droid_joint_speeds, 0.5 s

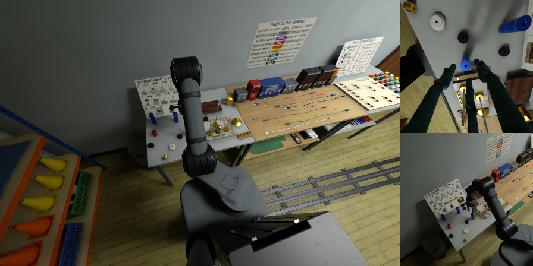R joints -38 44 40 106 -10 40 46, 555 58 900, 1 0 -100, 89 46 1, 54. Torso joints 791. Base. Head -17 56. Camera 7 148 1613, 53 -16 -83, -29 -96 0

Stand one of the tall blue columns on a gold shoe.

[-0.12, 0.16, 0.26, -0.06, 0.06, -0.23, 0.02, 0.58, 0.003, 0.000, 0.000, 0.000, 0.00, 0.00]
